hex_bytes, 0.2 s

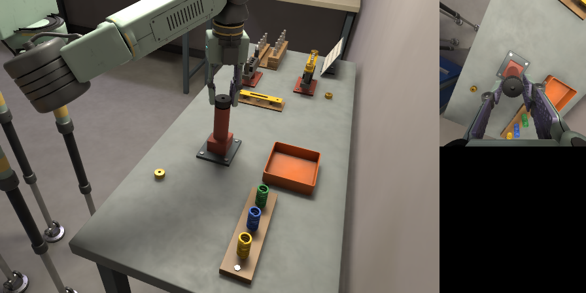R 28 380 664, 0 100 1, 98 0 18, 38. Base. Camera 1394, 3 63 78, 100 -5 0

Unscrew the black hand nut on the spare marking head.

80080080080480024AFFF800800800
